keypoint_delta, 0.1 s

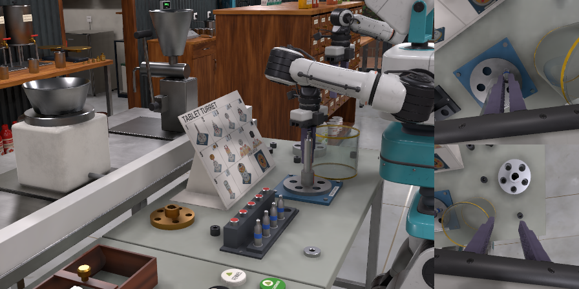R 420 365 1806, 0 100 0, 66 0 75, 54. L 277 527 1557, 0 100 0, 75 0 66, 9. Base. Camera 614, 0 29 96, 100 2 0

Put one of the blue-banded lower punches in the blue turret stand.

R500500500 L500501500510500509489500491 B500500500
